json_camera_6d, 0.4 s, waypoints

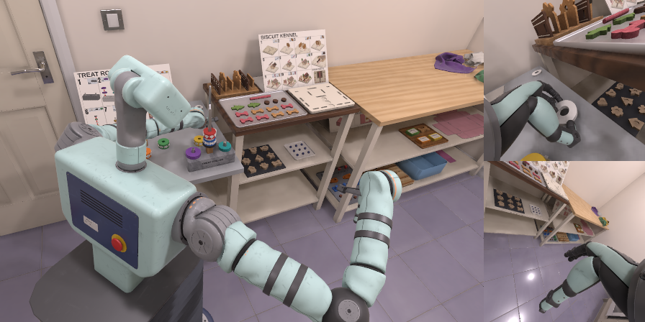R 343 137 914, -8 75 65, 53 -53 67, 81, tips 13 -10 103, 18 89 104, 3 90 105. L -141 -143 1557, 37 64 67, 19 66 -73, 25, tips 13 -13 90, 13 -66 91, 6 -37 58. Base. Camera 942, 8 -75 -65
{"right": {"position": [0.343, 0.137, 0.914], "rotation": [-0.847, -0.397, 0.353, 0.525, -0.526, 0.669], "gripper": 0.081, "thumb": [0.013, -0.010, 0.103], "index": [0.018, 0.089, 0.104], "middle": [0.003, 0.090, 0.105]}, "left": {"position": [-0.141, -0.143, 1.557], "rotation": [0.909, -0.398, -0.129, 0.186, 0.661, -0.727], "gripper": 0.025, "thumb": [0.013, -0.013, 0.090], "index": [0.013, -0.066, 0.091], "middle": [0.006, -0.037, 0.058]}, "base": [0.000, 0.000, 0.000]}

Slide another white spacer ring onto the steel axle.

{"right": {"position": [0.343, 0.137, 0.914], "rotation": [-0.847, -0.397, 0.353, 0.525, -0.526, 0.669], "gripper": 0.081, "thumb": [0.013, -0.010, 0.103], "index": [0.018, 0.089, 0.104], "middle": [0.003, 0.090, 0.105]}, "left": {"position": [-0.165, -0.223, 1.431], "rotation": [0.923, -0.302, -0.239, 0.023, 0.664, -0.748], "gripper": 0.022, "thumb": [0.013, -0.015, 0.090], "index": [0.013, -0.063, 0.090], "middle": [0.006, -0.037, 0.058]}, "base": [0.000, 0.000, 0.000]}
